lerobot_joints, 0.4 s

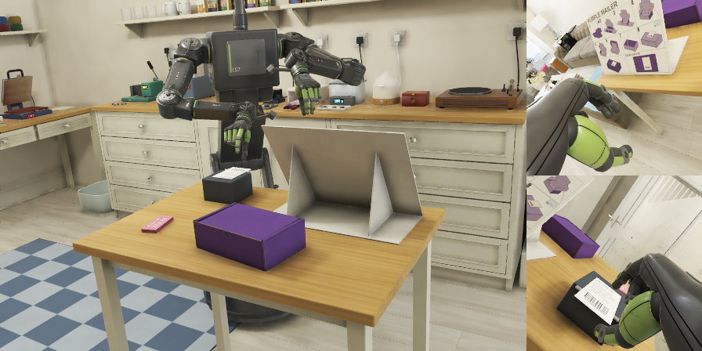R joints 53 26 -83 97 -14 -94 103, 575 -120 919, 52 -22 -82, 72 -41 56, 36, tips 15 11 125, 15 81 125, 6 44 75, -10 40 66, -21 39 60. L joints 64 36 -67 118 26 -90 67, 522 139 1024, 22 0 -98, -98 0 -22, 47, tips 15 -16 124, 23 -78 125, 6 -78 126, -9 -40 66, -21 -39 60. Torso joints 472. Base. Camera 2192 -426 1335, -93 22 -29, 25 97 -8
{"right_j1.pos": 53.4, "right_j2.pos": 26.4, "right_j3.pos": -83.4, "right_j4.pos": 97.1, "right_j5.pos": -13.9, "right_j6.pos": -94.2, "right_j7.pos": 102.8, "right_grip.pos": 37, "right_thumb_x.pos": 14.9, "right_thumb_y.pos": 11.5, "right_thumb_z.pos": 124.5, "right_index_x.pos": 15.4, "right_index_y.pos": 80.6, "right_index_z.pos": 125.5, "right_middle_x.pos": 6.1, "right_middle_y.pos": 43.6, "right_middle_z.pos": 74.9, "right_ring_x.pos": -9.9, "right_ring_y.pos": 40.2, "right_ring_z.pos": 66.4, "right_little_x.pos": -21.5, "right_little_y.pos": 38.9, "right_little_z.pos": 60.0, "left_j1.pos": 63.7, "left_j2.pos": 36.2, "left_j3.pos": -66.6, "left_j4.pos": 117.9, "left_j5.pos": 26.2, "left_j6.pos": -89.9, "left_j7.pos": 67.3, "left_grip.pos": 49, "left_thumb_x.pos": 15.0, "left_thumb_y.pos": -16.0, "left_thumb_z.pos": 124.3, "left_index_x.pos": 23.5, "left_index_y.pos": -77.9, "left_index_z.pos": 125.3, "left_middle_x.pos": 6.1, "left_middle_y.pos": -77.8, "left_middle_z.pos": 125.7, "left_ring_x.pos": -9.5, "left_ring_y.pos": -39.9, "left_ring_z.pos": 65.9, "left_little_x.pos": -20.9, "left_little_y.pos": -39.2, "left_little_z.pos": 59.6, "t1.pos": 472.4, "forward.pos": 0.0, "left.pos": 0.0, "turn_left.pos": 0.0}

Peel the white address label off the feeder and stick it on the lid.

{"right_j1.pos": 52.5, "right_j2.pos": 17.7, "right_j3.pos": -86.2, "right_j4.pos": 86.1, "right_j5.pos": -21.7, "right_j6.pos": -103.2, "right_j7.pos": 105.3, "right_grip.pos": 28, "right_thumb_x.pos": 14.8, "right_thumb_y.pos": 17.1, "right_thumb_z.pos": 124.5, "right_index_x.pos": 14.4, "right_index_y.pos": 72.9, "right_index_z.pos": 125.5, "right_middle_x.pos": 6.1, "right_middle_y.pos": 43.6, "right_middle_z.pos": 73.9, "right_ring_x.pos": -9.9, "right_ring_y.pos": 40.1, "right_ring_z.pos": 66.6, "right_little_x.pos": -21.0, "right_little_y.pos": 39.0, "right_little_z.pos": 60.5, "left_j1.pos": 63.7, "left_j2.pos": 36.1, "left_j3.pos": -66.6, "left_j4.pos": 117.9, "left_j5.pos": 26.2, "left_j6.pos": -90.0, "left_j7.pos": 67.3, "left_grip.pos": 49, "left_thumb_x.pos": 14.5, "left_thumb_y.pos": -16.6, "left_thumb_z.pos": 124.3, "left_index_x.pos": 23.5, "left_index_y.pos": -78.1, "left_index_z.pos": 125.3, "left_middle_x.pos": 6.2, "left_middle_y.pos": -78.1, "left_middle_z.pos": 125.3, "left_ring_x.pos": -9.5, "left_ring_y.pos": -39.8, "left_ring_z.pos": 65.8, "left_little_x.pos": -20.7, "left_little_y.pos": -39.2, "left_little_z.pos": 59.7, "t1.pos": 472.4, "forward.pos": 0.1, "left.pos": 0.0, "turn_left.pos": 0.0}
